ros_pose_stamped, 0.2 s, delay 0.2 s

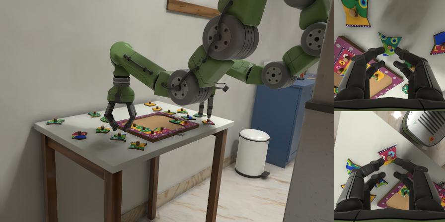R 425 -225 44, 0 0 -100, -57 82 0, 20, tips 18 -18 147, 18 19 147, -18 18 146, -18 -18 146. L 520 180 41, 0 0 -100, 75 66 0, 19, tips 18 18 147, 18 -18 147, -18 -18 146, -18 18 147. Base. Camera -220 803 363, 62 -74 -26, -75 -66 7
right_pose: {position: {x: 0.4248, y: -0.2254, z: 0.0440}, orientation: {x: -0.300, y: 0.954, z: 0.000, w: 0.001}}
right_gripper: {position: 0.0202}
right_thumb: {thumb_x: 0.0184, thumb_y: -0.0177, thumb_z: 0.1468}
right_index: {index_x: 0.0184, index_y: 0.0185, index_z: 0.1471}
right_middle: {middle_x: -0.0184, middle_y: 0.0176, middle_z: 0.1463}
right_ring: {ring_x: -0.0184, ring_y: -0.0175, ring_z: 0.1461}
left_pose: {position: {x: 0.5204, y: 0.1797, z: 0.0415}, orientation: {x: -0.415, y: -0.910, z: 0.002, w: 0.001}}
left_gripper: {position: 0.0192}
left_thumb: {thumb_x: 0.0184, thumb_y: 0.0176, thumb_z: 0.1469}
left_index: {index_x: 0.0184, index_y: -0.0176, index_z: 0.1469}
left_middle: {middle_x: -0.0184, middle_y: -0.0180, middle_z: 0.1465}
left_ring: {ring_x: -0.0184, ring_y: 0.0181, ring_z: 0.1466}
base: {forward: 0.0000, left: 0.0000, turn_left: 0.000}

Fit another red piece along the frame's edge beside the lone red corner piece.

right_pose: {position: {x: 0.4246, y: -0.2256, z: 0.0369}, orientation: {x: -0.300, y: 0.954, z: 0.000, w: 0.001}}
right_gripper: {position: 0.0203}
right_index: {index_x: 0.0184, index_y: 0.0186, index_z: 0.1470}
right_middle: {middle_x: -0.0184, middle_y: 0.0173, middle_z: 0.1463}
right_ring: {ring_x: -0.0184, ring_y: -0.0174, ring_z: 0.1461}
left_pose: {position: {x: 0.5201, y: 0.1799, z: 0.0421}, orientation: {x: -0.415, y: -0.910, z: 0.002, w: 0.000}}
left_gripper: {position: 0.0193}
left_index: {index_x: 0.0184, index_y: -0.0177, index_z: 0.1468}
left_middle: {middle_x: -0.0184, middle_y: -0.0182, middle_z: 0.1464}
left_ring: {ring_x: -0.0184, ring_y: 0.0183, ring_z: 0.1464}
